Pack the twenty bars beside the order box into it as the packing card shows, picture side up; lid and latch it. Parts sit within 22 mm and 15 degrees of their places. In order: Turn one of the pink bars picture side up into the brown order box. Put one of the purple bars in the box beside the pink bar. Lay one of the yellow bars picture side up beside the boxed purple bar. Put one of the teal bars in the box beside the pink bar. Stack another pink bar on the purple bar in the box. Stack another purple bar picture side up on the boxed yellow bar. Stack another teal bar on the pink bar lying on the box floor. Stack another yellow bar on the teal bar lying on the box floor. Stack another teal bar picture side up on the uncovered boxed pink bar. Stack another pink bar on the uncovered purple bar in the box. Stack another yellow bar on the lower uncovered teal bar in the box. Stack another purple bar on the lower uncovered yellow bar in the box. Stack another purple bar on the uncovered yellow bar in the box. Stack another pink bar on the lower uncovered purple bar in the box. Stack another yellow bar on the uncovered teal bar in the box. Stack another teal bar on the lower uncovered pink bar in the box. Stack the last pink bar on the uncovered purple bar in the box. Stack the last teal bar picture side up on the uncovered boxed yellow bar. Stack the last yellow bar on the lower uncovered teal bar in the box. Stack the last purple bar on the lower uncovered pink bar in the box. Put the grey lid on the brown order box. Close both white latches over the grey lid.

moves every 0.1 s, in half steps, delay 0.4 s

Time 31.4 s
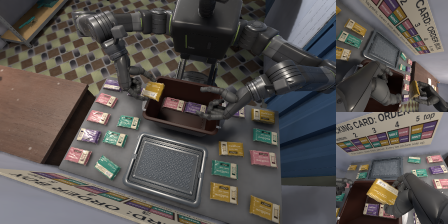C565 R481608328577564495460542418034t515514624i515581625m506544563r490542556l478541551e410600409 L523603312406512533517433573039t515490625i515416626m506457574r490460566l479461559e640612341

R563502480505518451500
R550502487503514463500
R536500493502510473500e507504485
R518498497500506485500
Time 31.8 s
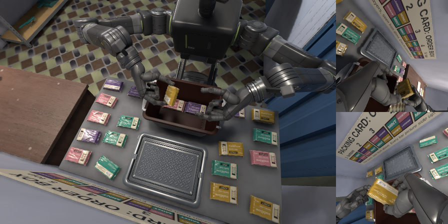C565 R497606322594528483469560426034t515514624i515581625m506544563r490542556l478541551e411605405 L523601310404501527519431569039t515490625i515416626m506457574r490460566l479461559e641614342

hold
hold
hold
hold
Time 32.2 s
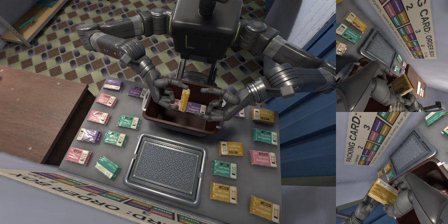C565 R508606318596502474479569431034t515514624i515581625m506544563r490542556l478541551e412608400 L523601310404501528519431569039t515490625i515416626m506457574r490460566l479461559e641614341

hold
L499498502
R497496503
hold
L499498504
R501498503
hold
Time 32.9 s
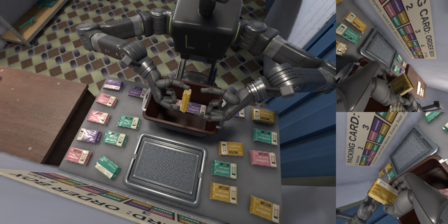C565 R509606318596500472480570431034t515514624i515581625m506544563r490542556l478541551e412608400 L522601310404501528519431569039t515490625i515416626m506457574r490460566l479461559e641614341

L492498504499498502500t500505500i500495500
L477500507499498504500
L463502511499500504500
L460500513
L463498511e474488483
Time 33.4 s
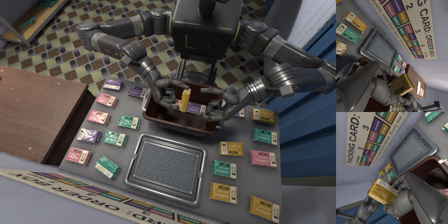C565 R508606318596500472480570431034t515514624i515581625m506544563r490542556l478541551e412608401 L522601310404501528519431569039t515490625i515416626m506457574r490460566l479461559e641614341

L465498512e475484486
L474496509e480488490
L487498507e489496494
Le495502496
